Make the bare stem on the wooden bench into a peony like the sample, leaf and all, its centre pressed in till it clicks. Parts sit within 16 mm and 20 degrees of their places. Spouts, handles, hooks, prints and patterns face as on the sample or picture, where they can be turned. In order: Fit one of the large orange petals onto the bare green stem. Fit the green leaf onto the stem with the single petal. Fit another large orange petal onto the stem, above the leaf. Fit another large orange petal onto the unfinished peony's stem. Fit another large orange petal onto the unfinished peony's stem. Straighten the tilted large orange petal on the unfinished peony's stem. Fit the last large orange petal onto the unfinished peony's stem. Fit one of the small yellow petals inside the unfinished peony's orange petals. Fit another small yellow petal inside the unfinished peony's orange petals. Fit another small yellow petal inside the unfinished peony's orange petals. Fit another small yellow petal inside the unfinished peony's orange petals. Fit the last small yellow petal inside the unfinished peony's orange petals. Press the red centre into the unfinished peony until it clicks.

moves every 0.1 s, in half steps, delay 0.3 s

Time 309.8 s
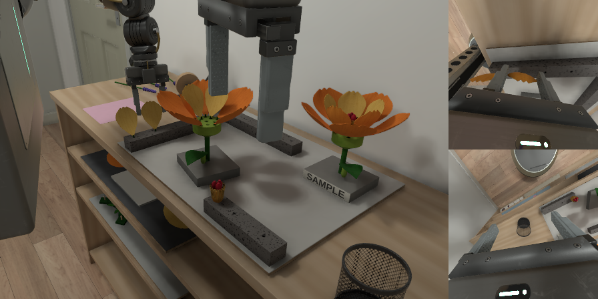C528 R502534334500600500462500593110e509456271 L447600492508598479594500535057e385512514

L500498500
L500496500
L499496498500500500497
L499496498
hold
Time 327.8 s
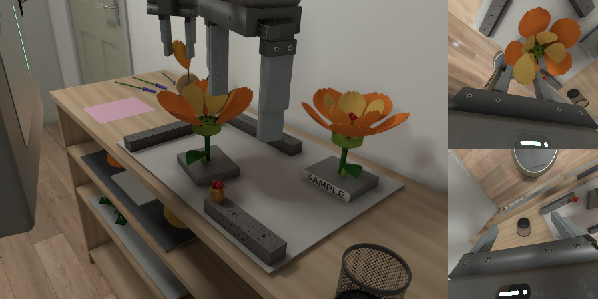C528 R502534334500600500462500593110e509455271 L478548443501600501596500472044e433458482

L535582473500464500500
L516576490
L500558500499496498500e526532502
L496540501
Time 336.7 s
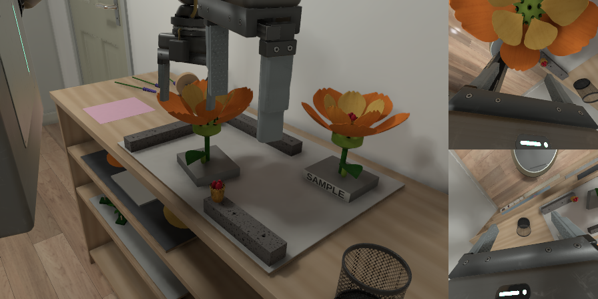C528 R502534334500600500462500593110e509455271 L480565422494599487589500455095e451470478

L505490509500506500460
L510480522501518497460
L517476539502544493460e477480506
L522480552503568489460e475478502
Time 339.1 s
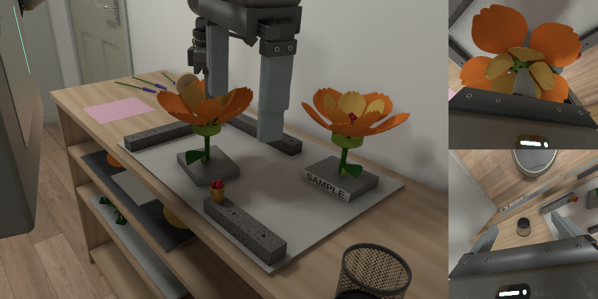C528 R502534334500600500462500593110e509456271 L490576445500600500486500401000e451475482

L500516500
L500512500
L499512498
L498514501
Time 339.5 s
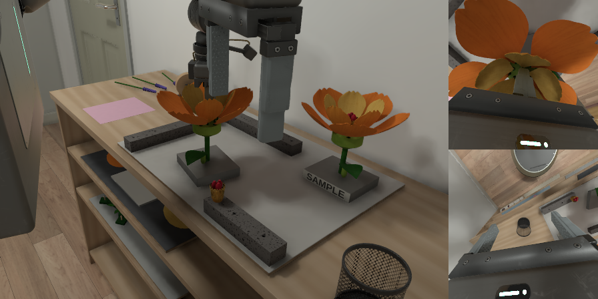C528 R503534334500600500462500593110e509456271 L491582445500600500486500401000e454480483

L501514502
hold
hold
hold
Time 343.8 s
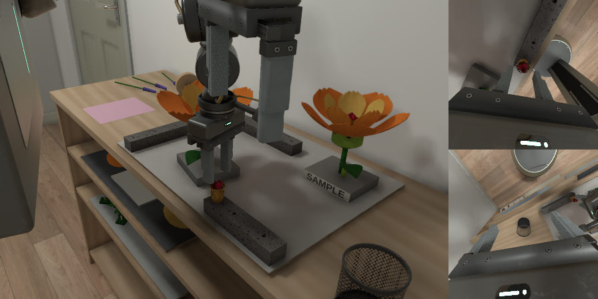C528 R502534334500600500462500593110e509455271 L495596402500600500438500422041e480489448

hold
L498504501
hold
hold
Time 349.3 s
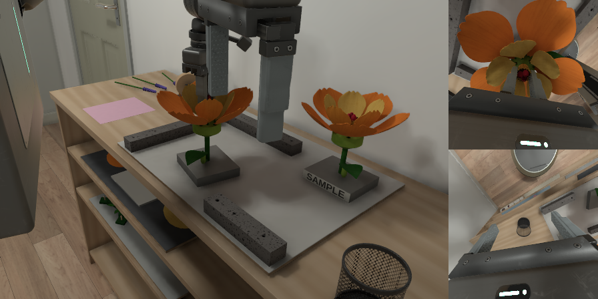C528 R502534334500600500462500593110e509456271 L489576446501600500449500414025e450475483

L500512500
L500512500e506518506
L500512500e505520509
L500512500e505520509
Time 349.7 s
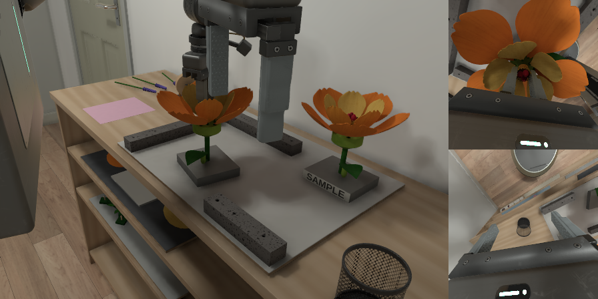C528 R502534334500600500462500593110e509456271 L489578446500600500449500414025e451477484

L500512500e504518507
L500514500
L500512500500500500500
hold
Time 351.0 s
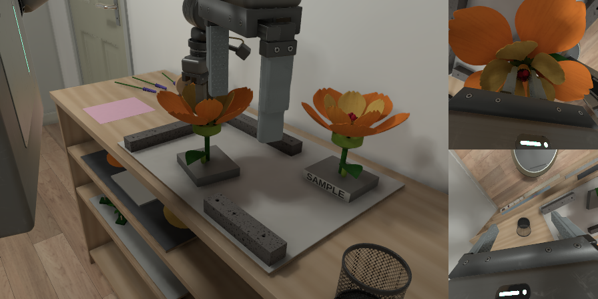C528 R503534334500600500462500593110e509455271 L488580446501600500449501414024e451480485

hold
hold
L498494501
L498484501
L500464500
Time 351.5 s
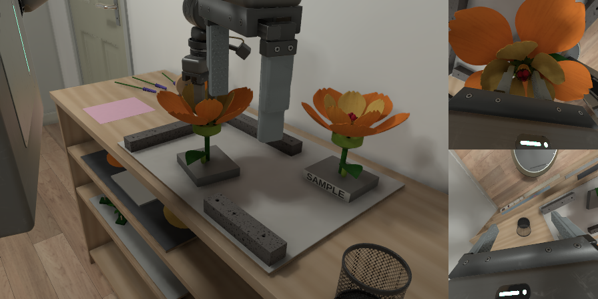C528 R503534334500600500462500593110e509455271 L488579446501600500449501414037e451480485

L499444498
L501422497
L501406496
L507404483e473440475
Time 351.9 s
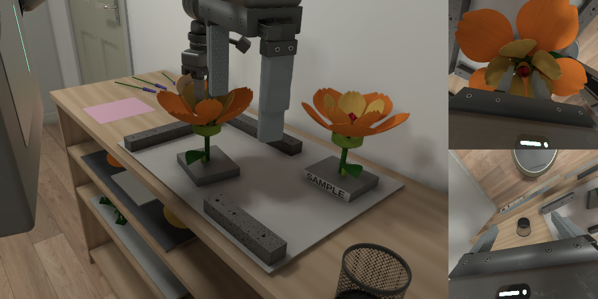C528 R503534334500600500462500593110e509455271 L488573446501600500449501414037e449476485

L513418464e491444461
L518442454
L518464458
L513484475
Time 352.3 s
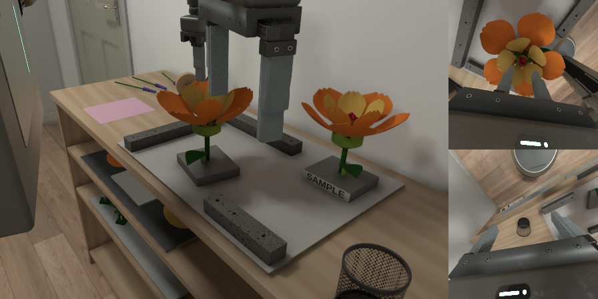C528 R502534335500600500462500593110e509456271 L489555443501600500449501414037e444465480

L505494490
hold
hold
hold
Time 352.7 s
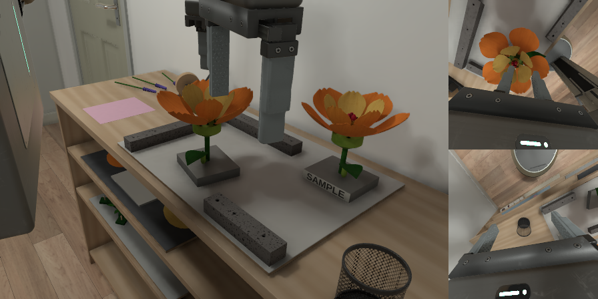C528 R503534334500600500462500593110e509455271 L492551437501600501449501414037e446461476

hold
hold
hold
hold
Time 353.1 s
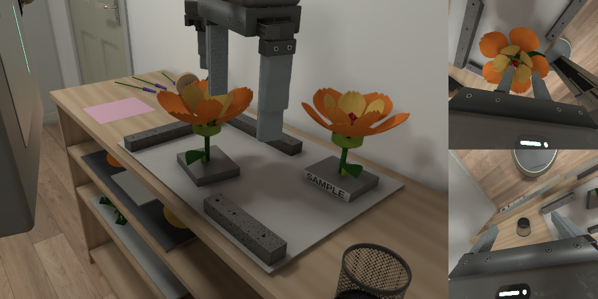C528 R502534334500600500462500593110e509455271 L492550437501600500449501414037e446461476

hold
hold
hold
hold
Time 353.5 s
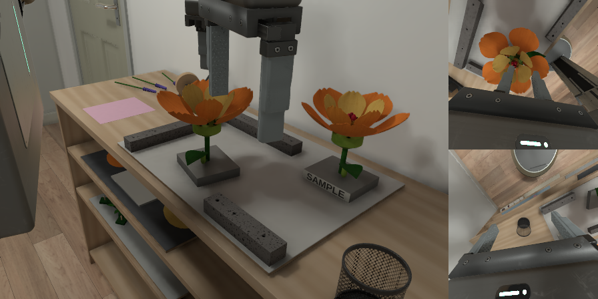C528 R502534334500600500462500593110e509456271 L492551437501600500449501414037e446461476

hold
hold
hold
hold
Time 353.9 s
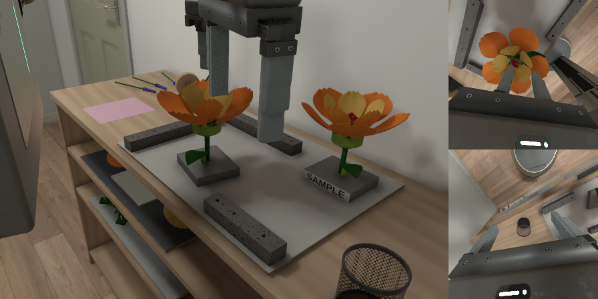C528 R503534334500600500462500593110e509456271 L492551437501600500449501414037e446461476

L500500500
hold
hold
hold
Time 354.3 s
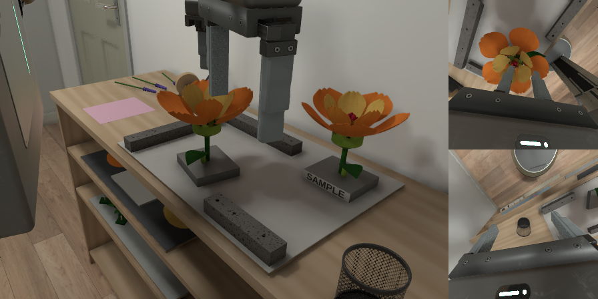C528 R502534334500600500462500593110e509456271 L492551437501600500449501414037e446461476

done
